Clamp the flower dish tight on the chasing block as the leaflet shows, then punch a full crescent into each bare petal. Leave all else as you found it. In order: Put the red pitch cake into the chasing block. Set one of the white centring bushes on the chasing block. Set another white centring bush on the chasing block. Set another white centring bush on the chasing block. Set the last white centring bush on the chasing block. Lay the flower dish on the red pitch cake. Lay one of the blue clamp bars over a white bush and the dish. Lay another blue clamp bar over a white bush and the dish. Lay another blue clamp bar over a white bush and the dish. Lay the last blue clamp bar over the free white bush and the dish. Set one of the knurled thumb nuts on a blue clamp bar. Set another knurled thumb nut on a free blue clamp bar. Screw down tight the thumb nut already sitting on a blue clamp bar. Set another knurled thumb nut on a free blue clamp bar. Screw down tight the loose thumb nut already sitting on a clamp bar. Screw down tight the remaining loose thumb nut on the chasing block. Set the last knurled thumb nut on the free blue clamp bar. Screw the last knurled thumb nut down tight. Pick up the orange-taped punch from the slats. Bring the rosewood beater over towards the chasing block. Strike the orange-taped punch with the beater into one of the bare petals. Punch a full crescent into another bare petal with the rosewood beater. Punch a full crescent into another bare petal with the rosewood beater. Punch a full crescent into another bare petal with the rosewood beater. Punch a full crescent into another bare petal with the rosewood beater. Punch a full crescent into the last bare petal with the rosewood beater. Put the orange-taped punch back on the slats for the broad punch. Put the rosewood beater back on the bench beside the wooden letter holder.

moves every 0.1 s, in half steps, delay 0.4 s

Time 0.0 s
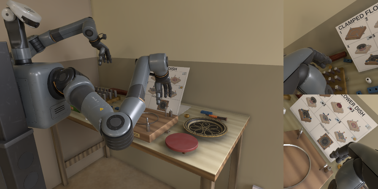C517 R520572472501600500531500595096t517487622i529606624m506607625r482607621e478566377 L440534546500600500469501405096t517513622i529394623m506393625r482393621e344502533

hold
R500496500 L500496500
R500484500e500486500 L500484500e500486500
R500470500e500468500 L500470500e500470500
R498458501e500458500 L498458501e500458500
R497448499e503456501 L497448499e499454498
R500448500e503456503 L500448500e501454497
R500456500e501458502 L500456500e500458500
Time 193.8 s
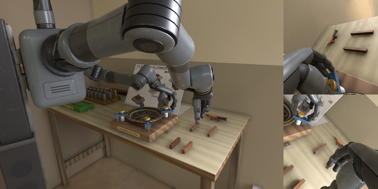C517 R553579428500600499541500591044t516516623i526577624m506577625r487540566e504493336 L529590489502600500404502473044t517482624i526421625m506423625r487459567e428547530

Lt503465488i499517496m500517494
Lt500504501i500499500m500502501r500500501
Lt500500501i500498501m500499502
Lt502485496i500507499m500507499r500501500
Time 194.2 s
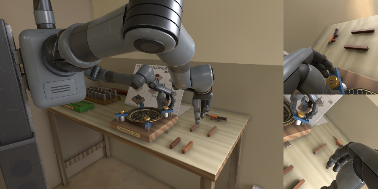C517 R553580428500600500541500591044t516516623i526577624m506577625r487540566e504493336 L529590490501600500404501473035t517478623i526426625m506426624r487459566e426547531

Lt504467487i499517495m500515494r500500497
Lt505463483i499518494m500516493
Lt505462482i499518494m500518492r500500497
Lt505463483r500500497
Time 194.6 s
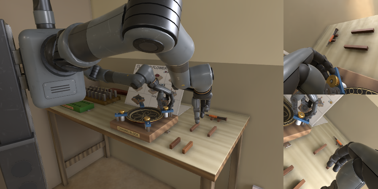C517 R553579428500600499541500591044t516516623i526577624m506577625r487540566e504493336 L528590490501600500404501473026t517474623i526429624m506432624r487459566e426547531

hold
Lt506463483r500500497
hold
L503498501500502500500m500517493r500499497
L503498503500514500500
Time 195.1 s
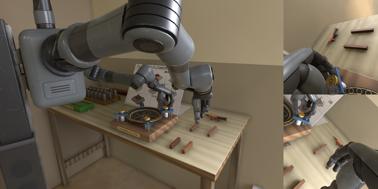C517 R553579428500600499541500591044t516516623i526577624m506577625r487540566e504493336 L528590489501600500404501474020t516470622i525433623m506434623r487460562e426547531

L506498504500528500500
L506498504500536500500r500499499
L505498502500538500500
L505498502500540500500
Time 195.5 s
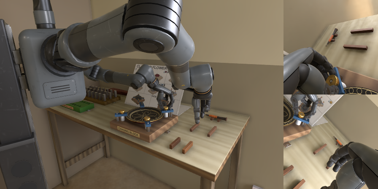C517 R553579428500600499541500591044t516516623i526577624m506577625r487540566e504493336 L528590489501600500403501475020t516471623i525434623m506434623r487459558e426547531

L504498501499538498500
L504498501501530497500
L504498501502520499500t500462482m500514494r500499500
L504498501500516500500
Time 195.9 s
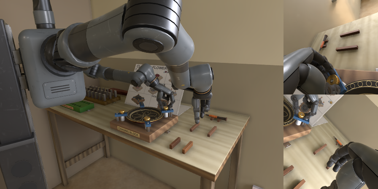C517 R553579428501600499541500591044t516516623i526577624m506577625r487540566e504493336 L528590490500600500400500501019t520471623i525434624m506436623r487458557e424544534

L502500499500500500500
hold
Lt498463482
hold
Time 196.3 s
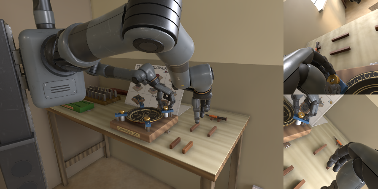C517 R553579428501600499541500591044t516516623i526577624m506577625r487540566e504493336 L528590490500600501402500519019t522471623i525433624m506437623r486457557e424540536

hold
L504500499499516498500
L504500499499530498500
L504500499499536498500
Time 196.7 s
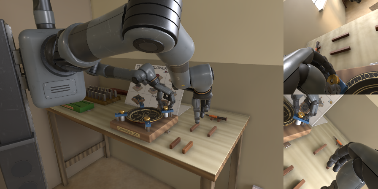C517 R553579428500600499541500591044t516516623i526577624m506577625r487540566e504493336 L528590490500600501402500518019t520471623i525433624m506436623r486457557e424541536

L506500498499538498500
L505500496500538500500t498463482
L503500497500538500500
L503500497500538500500
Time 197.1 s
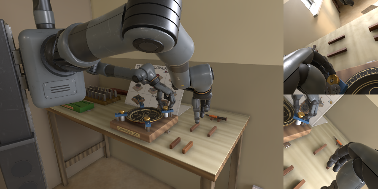C517 R553579428501600499541500591044t516516623i526577624m506577625r487540566e504493336 L528590490500600501405500530019t520470623i525433624m506436623r486457557e424539537

L503500497498538501500
L503500497498538501500
L502500495500536500500t496463482
L502500495500526500500
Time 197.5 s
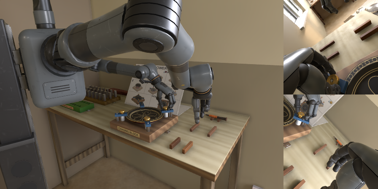C517 R553579428501600499541500591044t516516623i526577624m506577625r487540566e504493336 L528590490501600501416500554019t520470623i525433624m506436623r486457557e426534539

hold
Lt505465484i499520493m500512494
L495498491t513469486i498524492m500513494
Lt512481491i498520494m500510496
